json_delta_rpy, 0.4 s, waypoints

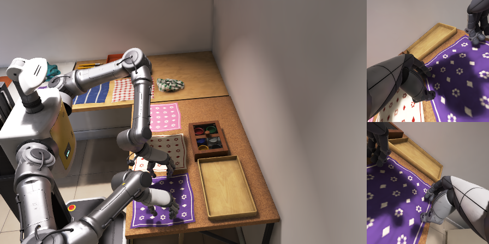R 503 -307 829, 0 0 -100, 100 -2 0, 43, tips 14 22 134, 25 81 136, 6 81 136, -11 81 131. L 507 -123 830, 0 0 -100, -100 3 0, 43, tips 14 -21 134, 25 -80 136, 7 -81 135, -11 -81 132. Base. Camera 543 -986 1805, 6 78 -63, 99 -11 -4

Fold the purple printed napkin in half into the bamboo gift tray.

{"right": {"position": {"x": 0.0, "y": -1.0, "z": -19.6}, "rotation": {"roll": 0.1, "pitch": 0.0, "yaw": -0.5}, "grip": 0.42, "thumb": {"thumb_x": 0.3, "thumb_y": -0.6, "thumb_z": 0.2}, "index": {"index_x": 0.0, "index_y": -0.2, "index_z": -0.3}, "middle": {"middle_x": 0.0, "middle_y": 0.2, "middle_z": 0.1}, "ring": {"ring_x": 0.0, "ring_y": -0.2, "ring_z": 0.0}}, "left": {"position": {"x": -0.1, "y": 0.2, "z": -20.7}, "rotation": {"roll": -0.1, "pitch": 0.0, "yaw": 0.0}, "thumb": {"thumb_x": -0.5, "thumb_y": 0.1, "thumb_z": 0.0}, "index": {"index_x": 0.0, "index_y": -0.1, "index_z": 0.0}, "middle": {"middle_x": 0.0, "middle_y": -0.1, "middle_z": 0.0}, "ring": {"ring_x": 0.0, "ring_y": -0.1, "ring_z": 0.0}}, "base": {"forward": 0.2, "left": 0.1, "turn_left": 0.0}}
